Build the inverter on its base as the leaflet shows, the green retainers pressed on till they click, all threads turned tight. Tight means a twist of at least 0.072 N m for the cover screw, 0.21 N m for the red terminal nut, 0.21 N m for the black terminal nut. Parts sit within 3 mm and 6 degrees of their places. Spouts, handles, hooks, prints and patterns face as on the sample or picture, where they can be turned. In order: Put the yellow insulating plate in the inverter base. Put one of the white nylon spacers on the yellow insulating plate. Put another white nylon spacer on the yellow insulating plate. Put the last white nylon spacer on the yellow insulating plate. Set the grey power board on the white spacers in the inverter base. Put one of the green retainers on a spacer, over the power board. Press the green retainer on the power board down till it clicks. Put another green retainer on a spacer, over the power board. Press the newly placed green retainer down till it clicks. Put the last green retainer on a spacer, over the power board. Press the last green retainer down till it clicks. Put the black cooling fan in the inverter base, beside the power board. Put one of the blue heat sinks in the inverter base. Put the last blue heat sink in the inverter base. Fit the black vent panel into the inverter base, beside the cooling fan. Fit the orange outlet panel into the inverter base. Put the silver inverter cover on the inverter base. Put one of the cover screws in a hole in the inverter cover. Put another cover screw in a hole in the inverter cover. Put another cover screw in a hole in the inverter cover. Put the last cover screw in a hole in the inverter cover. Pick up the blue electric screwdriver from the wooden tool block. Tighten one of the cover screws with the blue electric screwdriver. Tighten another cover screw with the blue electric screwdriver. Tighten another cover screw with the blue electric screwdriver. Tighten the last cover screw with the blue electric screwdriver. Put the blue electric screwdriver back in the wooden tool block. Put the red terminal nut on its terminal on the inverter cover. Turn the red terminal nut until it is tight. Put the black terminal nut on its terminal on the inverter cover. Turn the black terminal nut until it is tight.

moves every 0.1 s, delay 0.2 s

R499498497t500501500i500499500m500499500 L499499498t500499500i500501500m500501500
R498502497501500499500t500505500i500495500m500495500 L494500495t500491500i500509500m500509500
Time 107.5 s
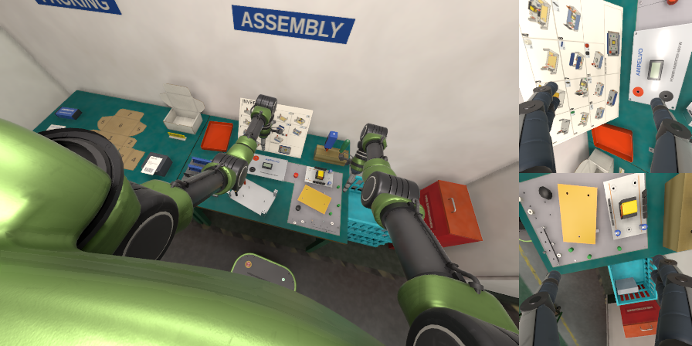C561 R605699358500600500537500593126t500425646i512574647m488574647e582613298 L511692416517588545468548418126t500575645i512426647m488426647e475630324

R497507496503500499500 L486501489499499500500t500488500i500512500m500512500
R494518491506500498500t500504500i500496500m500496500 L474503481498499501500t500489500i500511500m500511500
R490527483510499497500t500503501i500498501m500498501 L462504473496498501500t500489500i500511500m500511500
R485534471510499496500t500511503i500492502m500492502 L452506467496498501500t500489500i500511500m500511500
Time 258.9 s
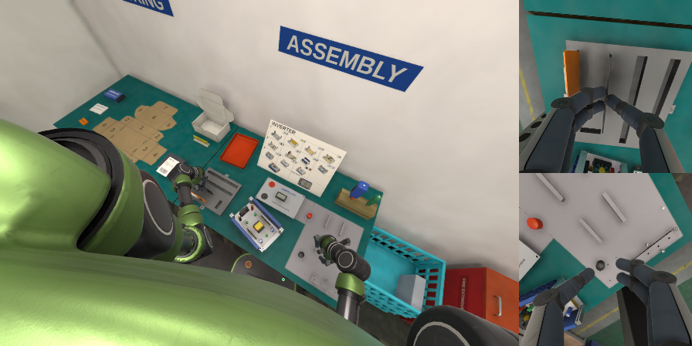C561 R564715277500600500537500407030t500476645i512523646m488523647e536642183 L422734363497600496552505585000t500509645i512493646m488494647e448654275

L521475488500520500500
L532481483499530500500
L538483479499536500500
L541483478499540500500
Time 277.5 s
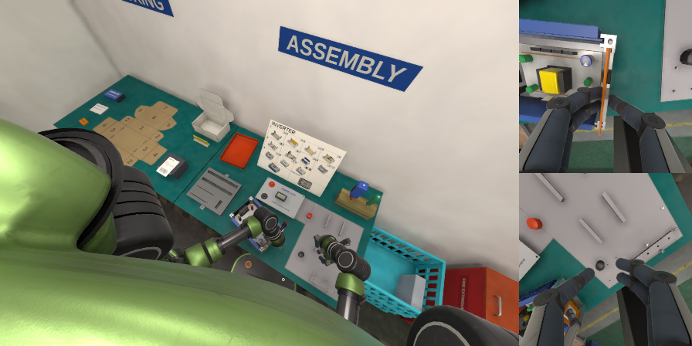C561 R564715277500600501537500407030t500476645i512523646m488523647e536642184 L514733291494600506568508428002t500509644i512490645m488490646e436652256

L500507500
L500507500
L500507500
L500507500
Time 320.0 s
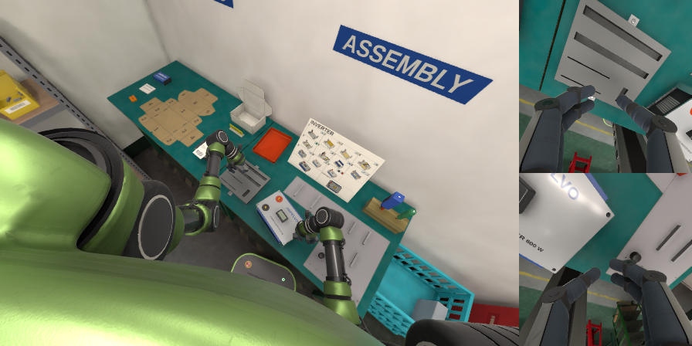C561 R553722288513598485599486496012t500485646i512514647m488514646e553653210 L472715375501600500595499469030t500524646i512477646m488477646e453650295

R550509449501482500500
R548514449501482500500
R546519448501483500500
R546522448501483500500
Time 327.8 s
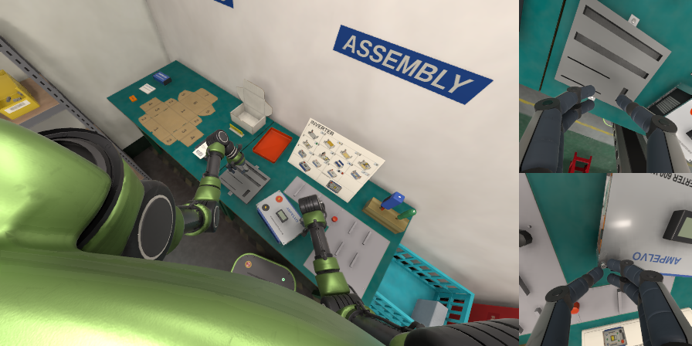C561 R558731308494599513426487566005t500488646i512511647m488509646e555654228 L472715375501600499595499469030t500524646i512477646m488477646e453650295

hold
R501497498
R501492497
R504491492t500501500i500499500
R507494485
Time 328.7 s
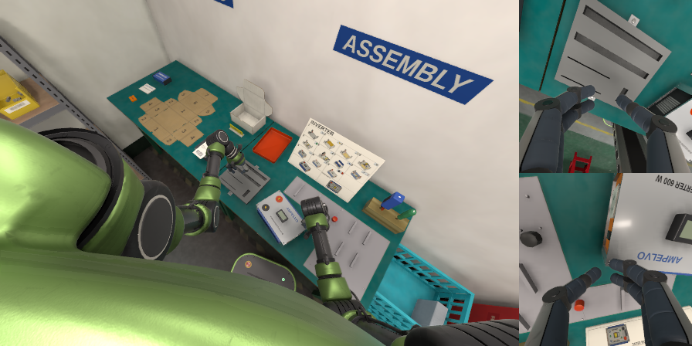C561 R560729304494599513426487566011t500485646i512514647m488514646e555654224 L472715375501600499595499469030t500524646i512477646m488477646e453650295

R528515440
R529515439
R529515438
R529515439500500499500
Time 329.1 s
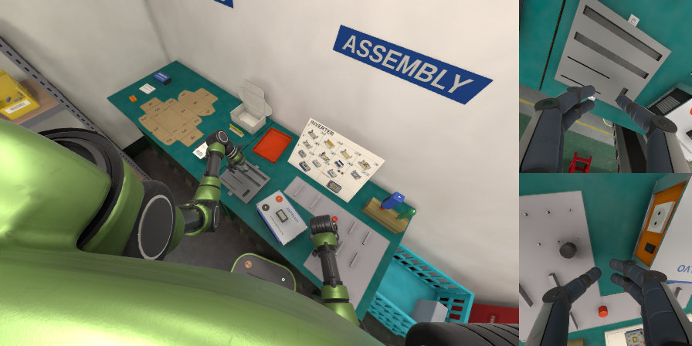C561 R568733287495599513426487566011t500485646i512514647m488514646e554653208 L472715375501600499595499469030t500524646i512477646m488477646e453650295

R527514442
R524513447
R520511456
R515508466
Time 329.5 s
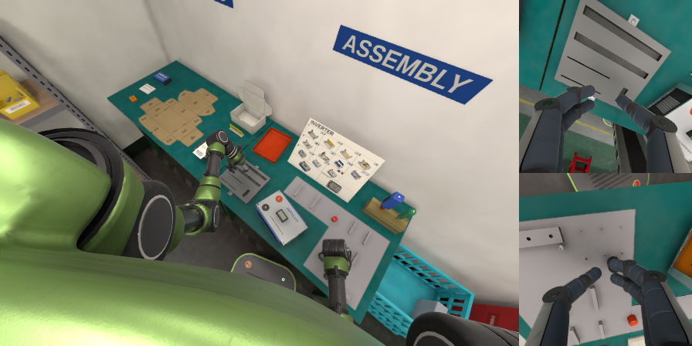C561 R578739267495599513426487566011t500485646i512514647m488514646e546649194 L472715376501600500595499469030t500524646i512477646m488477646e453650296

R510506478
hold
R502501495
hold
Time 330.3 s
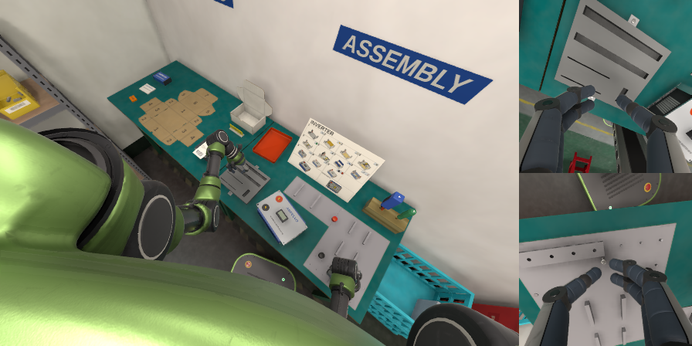C561 R584742254496599513426488566011t500485646i512514647m488514646e535646191 L472715376501600500595499469030t500524646i512477646m488477646e453650296

R500506500
R501512500500499500500
R501515500
R500514499
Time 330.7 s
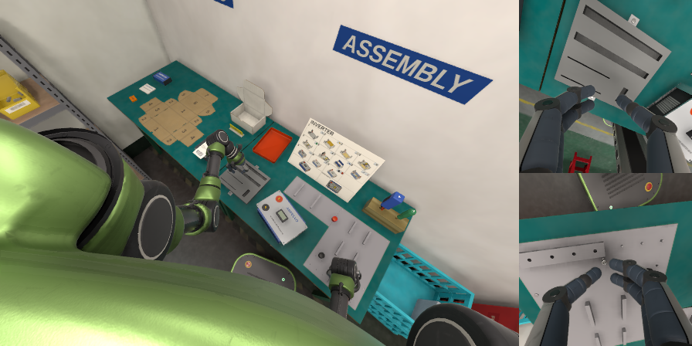C561 R584743254496599513426489566011t500485646i512514647m488514646e536646191 L472715376501600500595499469030t500524646i512477646m488477646e453650296

R500509499500500500500
hold
hold
hold
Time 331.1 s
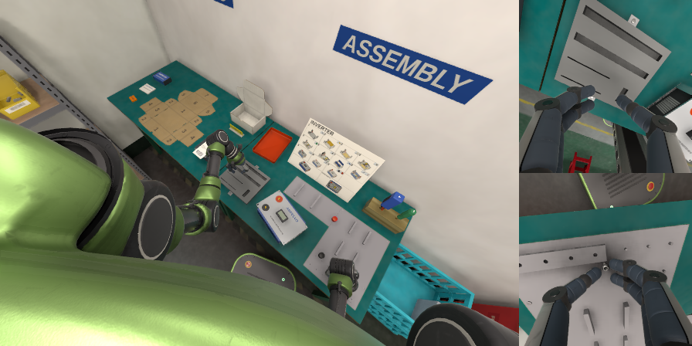C561 R584747254496599513426489566011t500485646i512514647m488514646e537647193 L472715376501600500595499469030t500524646i512477646m488477646e453650296

Rt500505500i500495500m500497501
Rm500496501
Rt500506500i500494500m500495500
Rt500503500i500497500m500494500
Rt500500499i500499499m500494499
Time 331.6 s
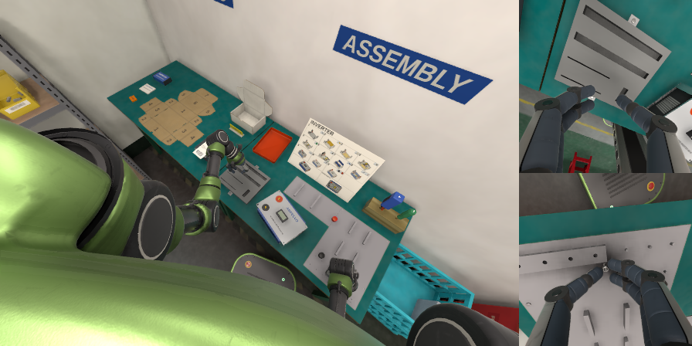C561 R584748254496599513426489566006t500489646i512511647m488512647e537647193 L472715376501600500595499469030t500524646i512477646m488477646e453650296

Rt500503499i500497499m500499500
hold
Rm500502500
hold
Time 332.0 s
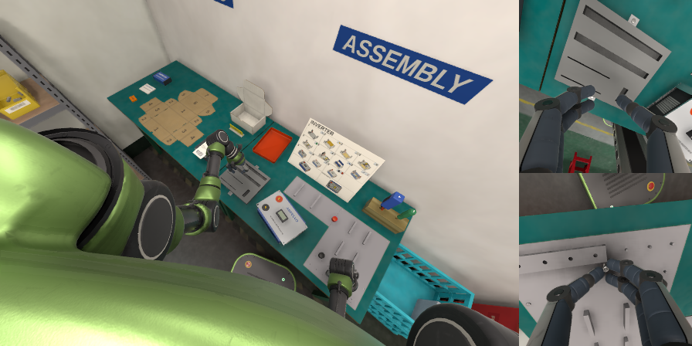C561 R584748254496599513426489566002t500490646i512510647m488506647e537647193 L472715376501600500595499469030t500524646i512477646m488477646e453650296

hold
R501496501
R501492503500501500500
R498487505500504500500
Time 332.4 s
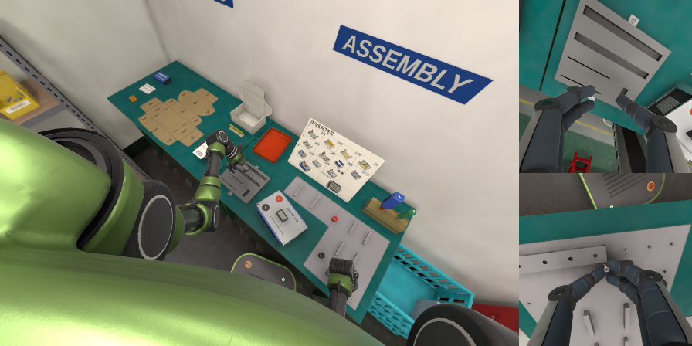C561 R584748254496599513426489566001t500491646i512511648m488508647e537647193 L472715376501600500595499469030t500524646i512477646m488477646e453650296

R491484508500508500500
R481479511501514501500
R471473516501520501500
R461466520501527501500
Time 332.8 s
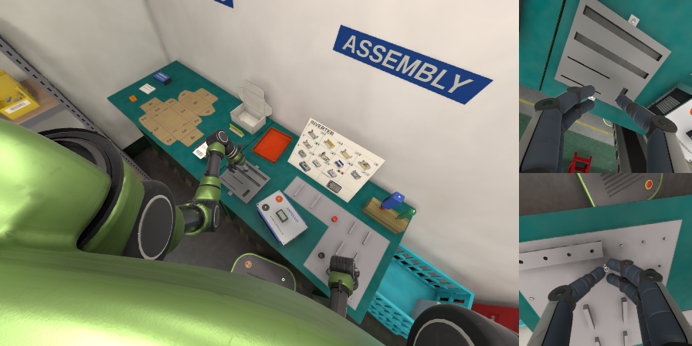C561 R584744255497599513428489569001t500491646i512511648m488508647e538647193 L472715376501600500595499469030t500524646i512477646m488477646e453650296

R453463523501532501500
R447467527501536502500
R443475530501539502500
R442485535502540503500
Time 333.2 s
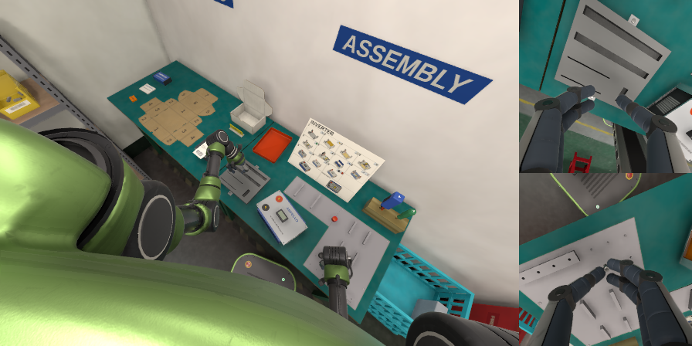C561 R573734262500599515450487586001t500491646i512511648m488508647e548647189 L472715376501600500595499469030t500524646i512477646m488477646e453650296

R442493537503541503500
R442498534501541503500
R442499530499541503500
R446501526498539502500
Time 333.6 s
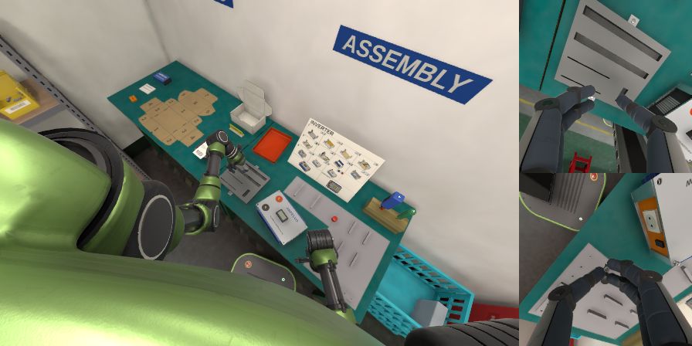C561 R554728273506598516492484598001t500491646i512511648m488508647e558650198 L472715376501600500595499469030t500524646i512477646m488477646e453650296

R452502524499535502500
R461503520500528502500
R471502516501521502500
R483501509
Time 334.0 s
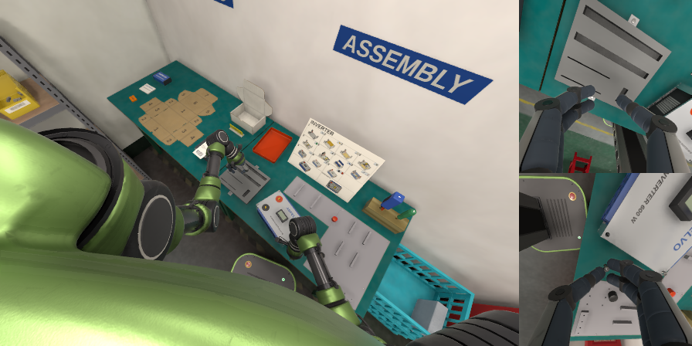C561 R537728283512599512535485592001t500491646i512511648m488508647e559653211 L472715375501600500595499469030t500524646i512477646m488477646e453650295

hold
R498500500500502501500
R500500500
hold
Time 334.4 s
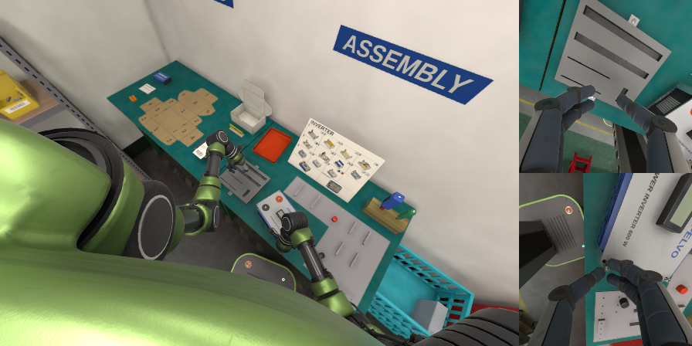C561 R529729287513599510552485584001t500491646i512511648m488508647e559654216 L472715375501600499595499469030t500524646i512477646m488477646e453650295

hold
R500503499501500501500
R501505499
R501507498501500501500
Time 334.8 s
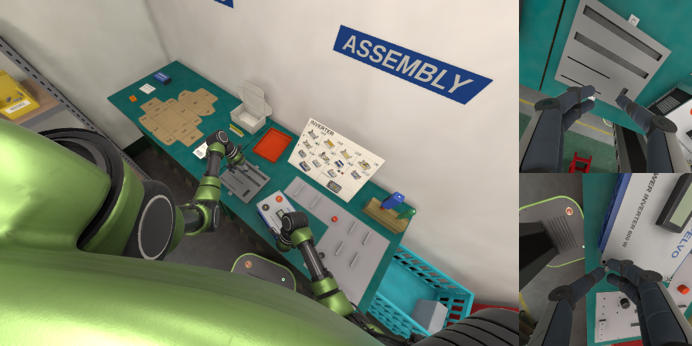C561 R529729287512599510552485584001t500491646i512511648m488508647e558654216 L472715375501600500595499469030t500524646i512477646m488477646e453650295

R501507498501500501500
hold
hold
hold
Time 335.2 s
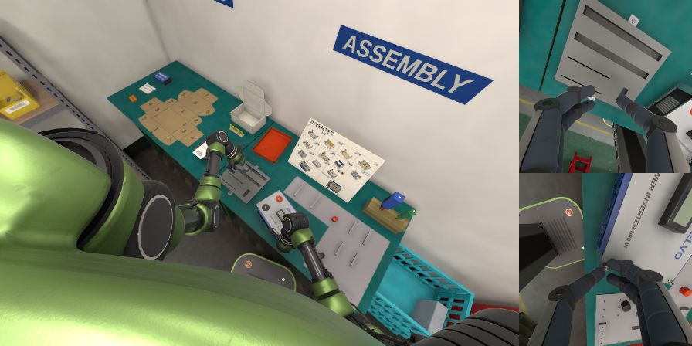C561 R529731287511599511553485584001t500491646i512511648m488508647e558654216 L472715375501600500595499469030t500524646i512477646m488477646e453650295

R500500499
hold
hold
Rt500501500i500498499
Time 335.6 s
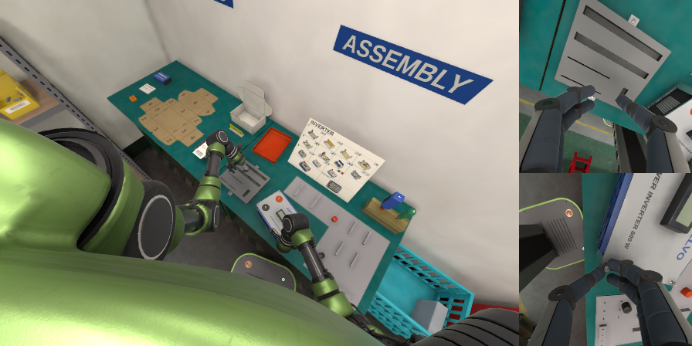C561 R529731287511599511553485584001t500491646i512511648m488508647e558654215 L472715375501600500595499469030t500524646i512477646m488477646e453650295

Rt500501500i500499500
Rt500498500i500502500m500502500
Rt500497500i500503500m500503500
Rt500496500i500504500m500505500
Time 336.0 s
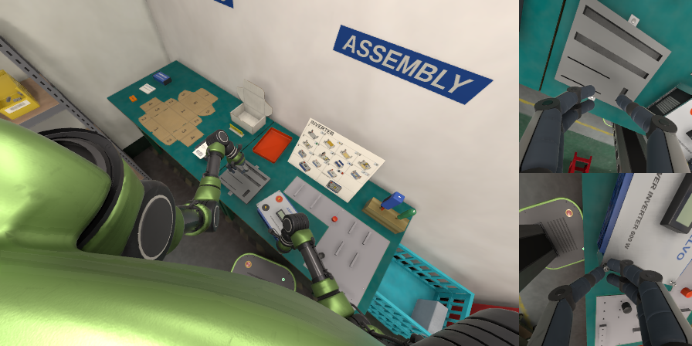C561 R529731287511599511553485584002t500491646i512511648m488508647e558654215 L472715376501600500595499469030t500524646i512477646m488477646e453650295

Rt500495500i500504500m500505500
Ri500502499
hold
Rt500499499i500499499
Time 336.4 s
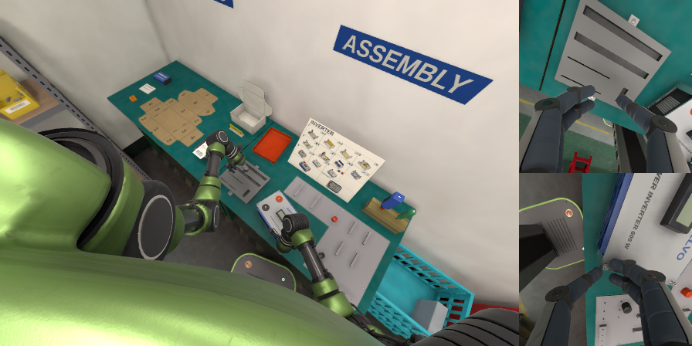C561 R529731287511599511553485584010t500487646i512515648m488512647e558654215 L472715375501600500595499469030t500524646i512477646m488477646e453650295

hold
R500497499
R501492499
R505488501500502500500t500492500i500508500m500509500
R513486504500505500500t500483500i500516500m500517500
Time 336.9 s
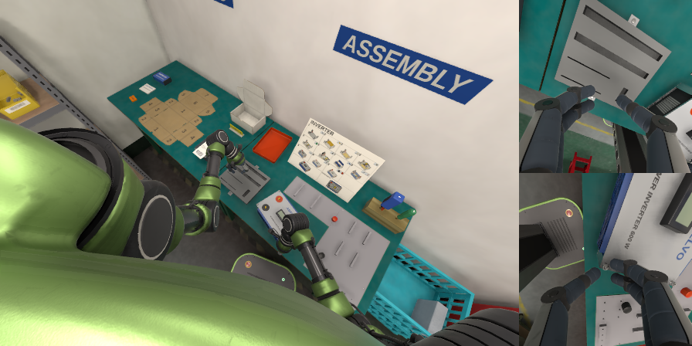C561 R529731287511599511553485584013t500484645i512515647m488514647e558654215 L472715375501600500595499469030t500524646i512477646m488477646e453650295

R524486507500510501500t500479500i500521500m500521500
R536485511501514501500
R546483515501518501500
R554481518501521501500
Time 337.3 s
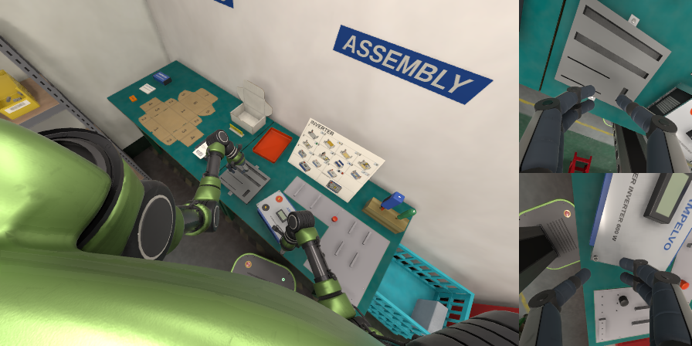C561 R534727289510599510558486580047t500467645i512531647m488531647e558654214 L472715376501600500595499469030t500524646i512477646m488477646e453650295

R559480520501524502500
R562479521501525502500
R562479522501525501500
R561480525503525500500
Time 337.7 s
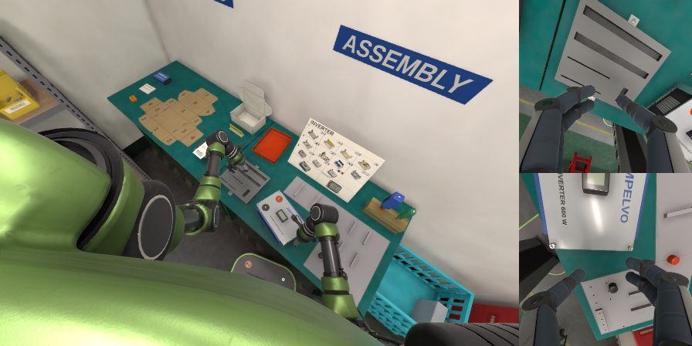C561 R552721295510599509576487563057t500462645i512537647m488536647e555654215 L472715376501600500595499469030t500524646i512477646m488477646e453650295

R560480526503525500500
R560480527504525500500
R560479525504524501500
R561479523503524501500
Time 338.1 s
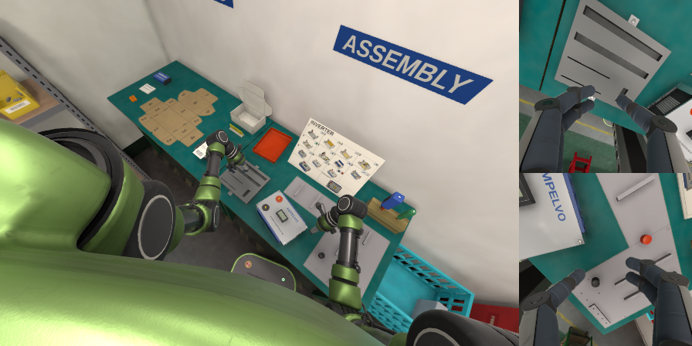C561 R572714303511599508591487538057t500462645i512537647m488537647e554654222 L472715375501600500595499469030t500524646i512477646m488477646e453650295

R561478522502524501500
R562478521501524501500
R562477519500524502500
R562476517499524503500
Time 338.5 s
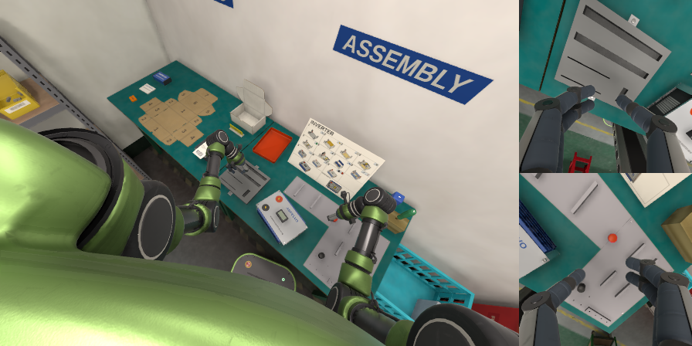C561 R592707311511599508599488511057t500462645i512537647m488537647e559654233 L472715375501600500595499469030t500524646i512477646m488477646e453650295

R562475515499524504500
R562474514498524504500
R562475514498524504500
R562476516498524503500
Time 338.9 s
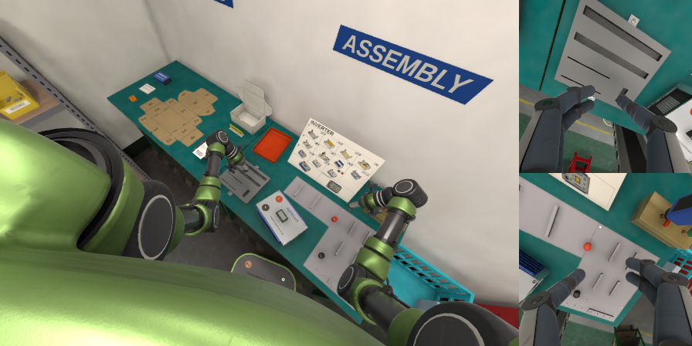C561 R613699317509600504598492484057t500462645i512537647m488537647e569651244 L472715375501600500595499469030t500524646i512477646m488477646e453650295

R562480518499524502500
R563484520500525502500
R560490520501524502500
R554494518501522501500
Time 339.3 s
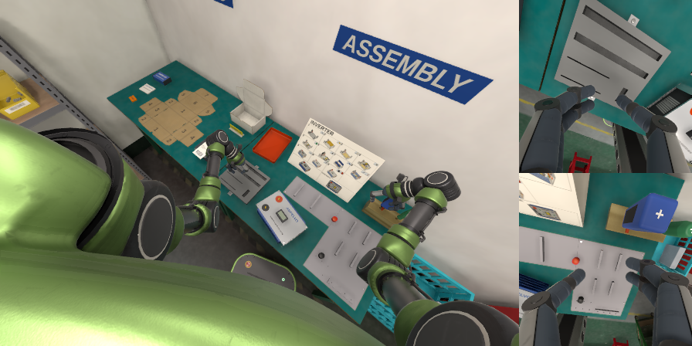C561 R634692323505600500590495457057t500462645i512537647m488537647e583645254 L472715375501600500595499469030t500524646i512477646m488477646e453650295

R544497514501518500500
R533498510501513500500
R521499506501509500500
R511499503
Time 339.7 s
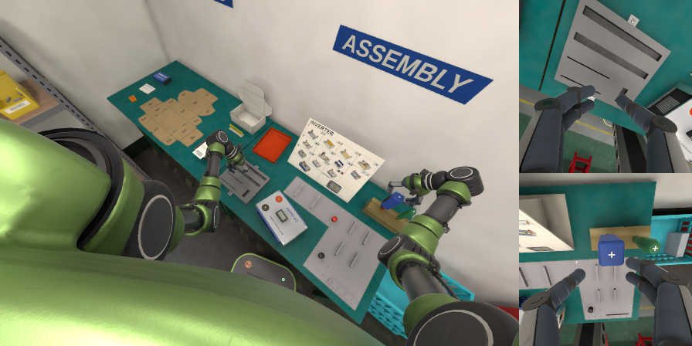C561 R651690328503600499577497436057t500462645i512537647m488537647e596637261 L472715375501600500595499469030t500524646i512477646m488477646e452650295

hold
R500499500
hold
hold
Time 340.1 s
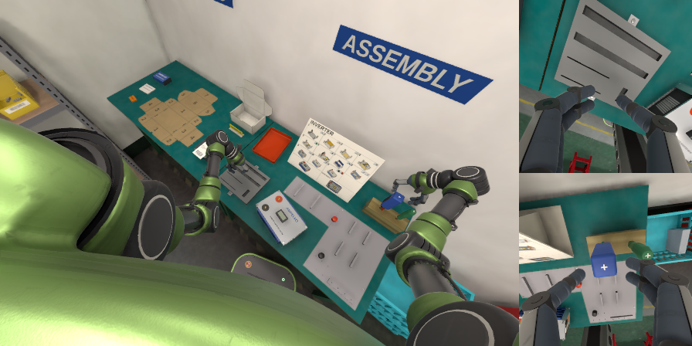C561 R656690330503600500573498432057t500462645i512537647m488537647e600634263 L472715375501600500595499469030t500524646i512477646m488477646e452650295

hold
hold
R498498499
R497498499
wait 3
R499509499499498500500
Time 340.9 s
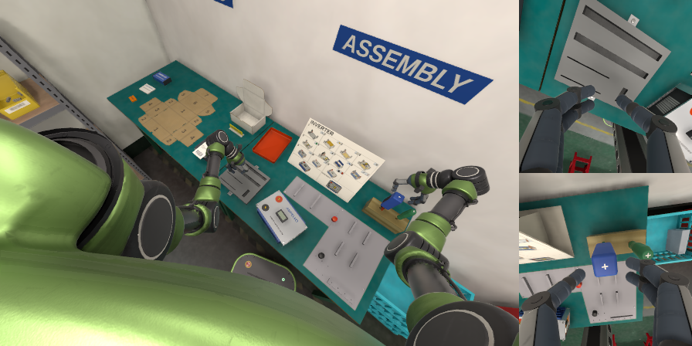C561 R655690330503600500573498432057t500462645i512537647m488537647e600634263 L472715375501600500595499469030t500524646i512477646m488477646e452650295

R499518499499496500500
R499529499499496500500
R499534499
R499537499
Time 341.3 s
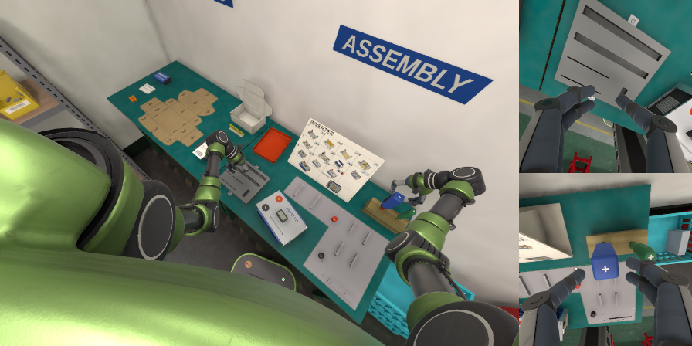C561 R655694330503600499575497434057t500462645i512537647m488537647e600634263 L472715375501600500595499469030t500524646i512477646m488477646e452650295

R499536499
R499531499
R499524499
R499514499
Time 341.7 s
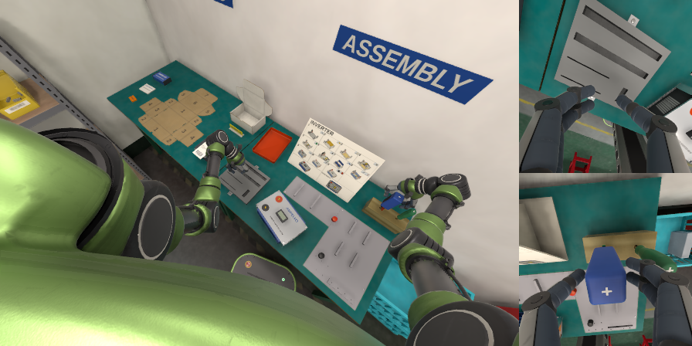C561 R655706330503600498576497435057t500462645i512537647m488537647e601632265 L472715375501600500595499469030t500524646i512477646m488477646e452650295

R499507499
hold
Rt500504500i500496500m500496500
Rt500505500i500495500m500495500
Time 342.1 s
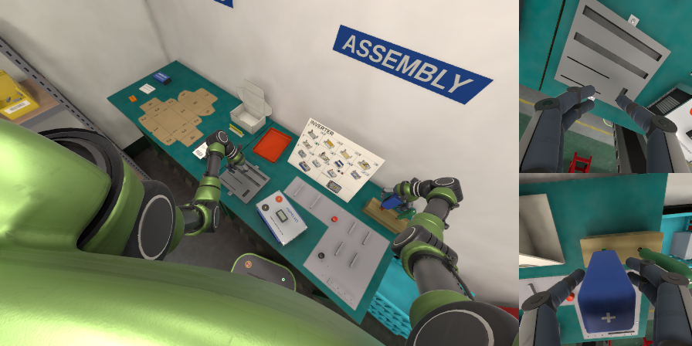C561 R655711330503600498576497435057t500462645i512537647m488537647e603630266 L472715375501600500595499469030t500524646i512477646m488477646e452650295

Rt500505500i500495500m500495500
Rt500505500i500495500m500495500
Rt500505500i500495500m500495500
Rt500505500i500495500m500495500
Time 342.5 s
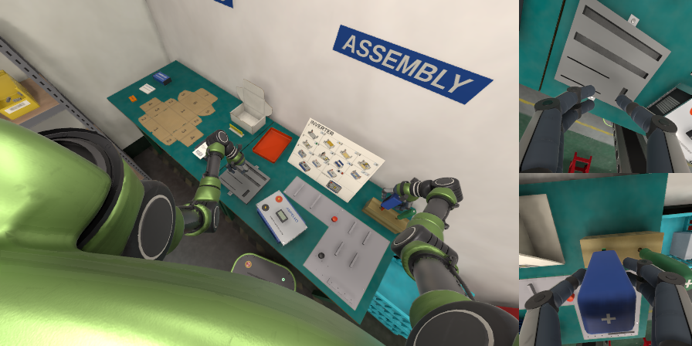C561 R655712330503600499576497435048t500467645i512532647m488532647e603630266 L472715375501600500595499469030t500524646i512477646m488477646e452650295

Rt500505500i500494500m500495500
Rt500501500i500494500m500495500
Rt500505499i500496499m500496499
Rt500517494i500488496m500488496
Rt500528489i500480493m500480493
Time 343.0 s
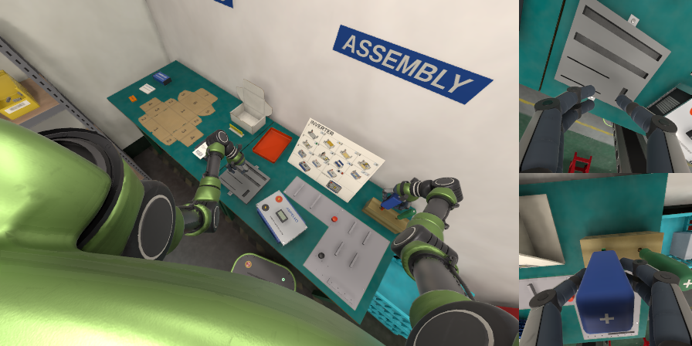C561 R655711330503600499576497435039t500471646i512527647m488527647e603630266 L472715375501600500595499469030t500524646i512477646m488477646e452650295

Rt500530487i500478492m500478492
Rt500529488i500477492m500477492
hold
Rt500528489
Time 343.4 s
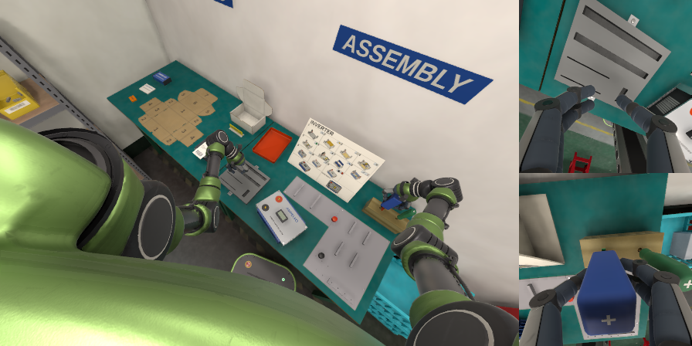C561 R655712330503600498576497435036t500474644i512526646m488526646e603630266 L472715375501600500595499469030t500524646i512477646m488477646e452650295

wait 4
R499497499
hold
hold
R498487499
R498476499
R498466499
R499461499
R499457499
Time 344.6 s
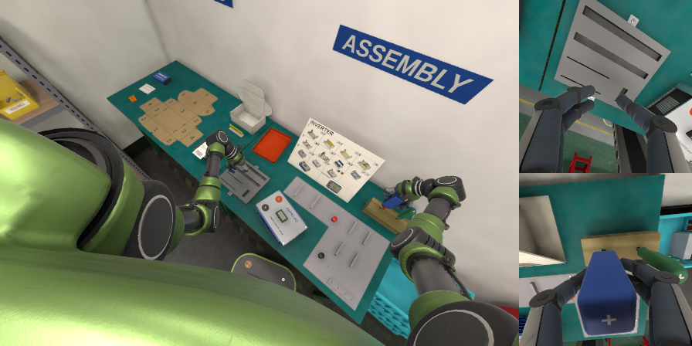C561 R655708330503600498576497435036t500473644i512526646m488526646e602631265 L472715375501600500595499469030t500524646i512477646m488477646e452650294

R497457499
R488463497
R477472494
R459484489500499500500
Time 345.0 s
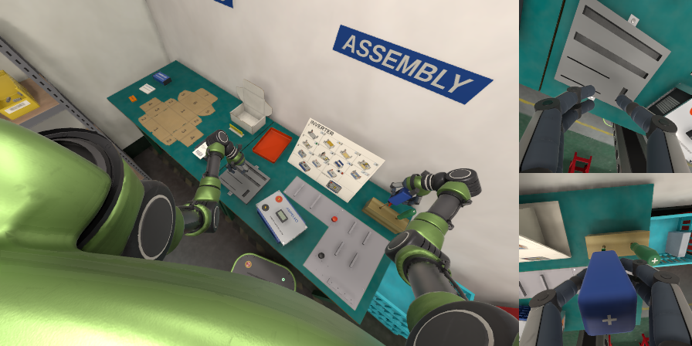C561 R655694330503600499576497435036t500473644i512526646m488526646e600633263 L472715375501600500595499469030t500524646i512477646m488477646e452650295

R445492485
R435498483
R431499482500499501500
R429500482
